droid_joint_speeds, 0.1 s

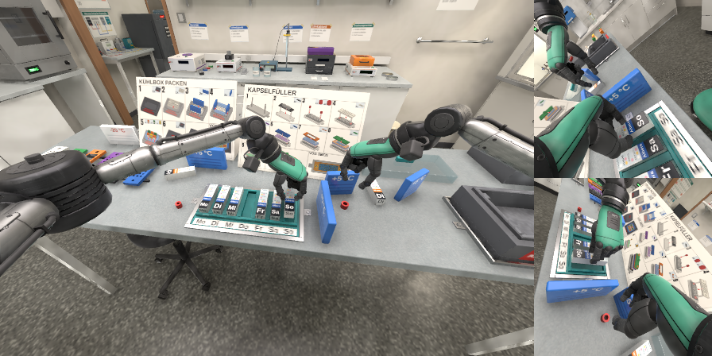R joints 69 62 -58 104 88 -65 -12, 516 -205 1003, -1 1 -100, 67 75 0, 17, tips 15 24 124, 15 70 126, 6 43 74, -10 40 66, -21 39 59. L joints 84 24 -83 79 105 -62 -45, 501 -39 949, -1 0 -100, 5 100 0, 11, tips 15 -29 124, 15 -64 125, 7 -45 63, -10 -42 56, -22 -42 51. Torso joints 280. Base. Head 3 36. Camera 126 4 1342, 75 4 -66, 5 -100 0

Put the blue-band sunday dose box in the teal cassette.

[0.00, 0.00, 0.00, 0.00, 0.00, 0.00, 0.00, 0.82, 0.000, 0.000, 0.000, 0.000, 0.000, 0.000, 0.000, 0.000, 0.000, 0.000, 0.000, 0.000, 0.000, 0.000, 0.000, -0.04, 0.01, -0.01, 0.04, -0.08, 0.11, -0.07, 1.00, 0.000, 0.000, 0.000, 0.000, 0.000, 0.000, 0.000, 0.000, 0.000, 0.000, 0.000, 0.000, 0.000, 0.000, 0.000, 0.000, 0.000, 0.000, 0.00, 0.00, 0.00]
